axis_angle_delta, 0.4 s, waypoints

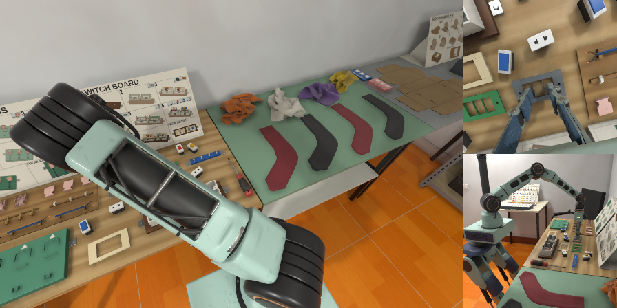R 543 320 39, 0 -1 -100, -1 100 -1, 34. Base. Camera -8 106 687, 60 -25 -76, -38 -93 0

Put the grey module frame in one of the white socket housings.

position: -0.1 -0.2 -1.4; rotation: 0.46 -0.47 -0.75 0.6
